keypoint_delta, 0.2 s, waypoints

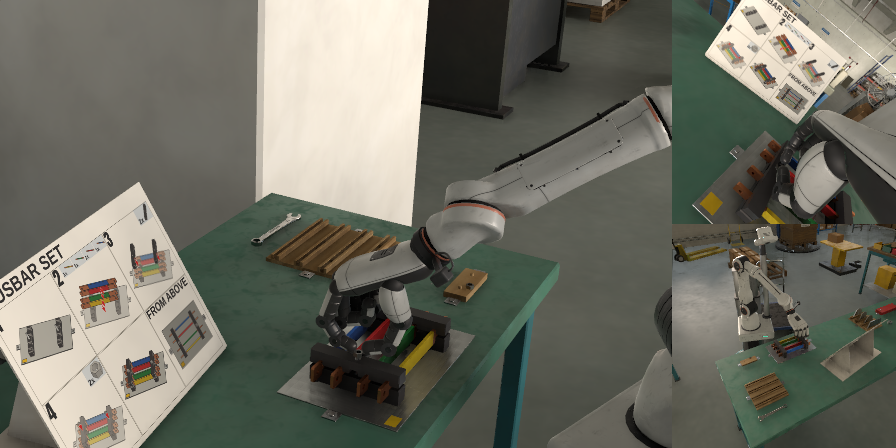R 69 849 1420, -7 100 1, -95 -7 30, 0, tips 24 51 154, 27 79 157, 9 64 90, -15 62 80, -32 59 73. Base. Camera 1772, 2 41 91, 100 -4 0

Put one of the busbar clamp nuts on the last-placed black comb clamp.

R501503497500499501503499508t502505498i501495498m500500500r500500500l501500501 B500500500
